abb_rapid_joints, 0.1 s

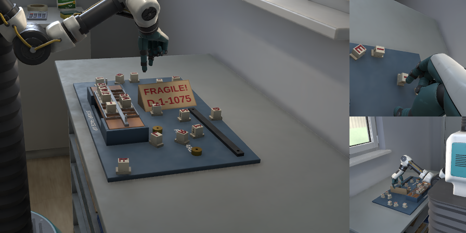R joints 28 -2 94 28 -98 -46, 526 -129 113, -1 0 -100, 55 83 -1, 28, tips 15 17 125, 15 77 125, 6 43 74, -10 40 66, -21 39 60. Torso joints 412. Base. Camera 153 -1426 548, 31 86 -41, 95 -32 5
MoveAbsJ [27.7,-2.2,94.1,27.9,-98.0,-45.9], vmax, fine, tool0;
g_MoveTo 28.4;
Set_thumb [14.8,16.7,124.5];
Set_index [15.4,76.7,124.9];
Set_middle [6.3,43.5,74.1];
Set_ring [-9.6,40.4,65.7];
Set_little [-21.4,38.7,59.9];
Set_torso [411.6];
Set_base [0.0,0.0,0.0];

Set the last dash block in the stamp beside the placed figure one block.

MoveAbsJ [38.0,-4.9,76.5,29.9,-97.8,-59.6], vmax, fine, tool0;
g_MoveTo 28.1;
Set_thumb [14.9,16.5,124.4];
Set_index [15.4,76.8,124.9];
Set_middle [6.4,43.6,73.7];
Set_ring [-9.7,40.4,65.3];
Set_little [-21.3,38.6,60.0];
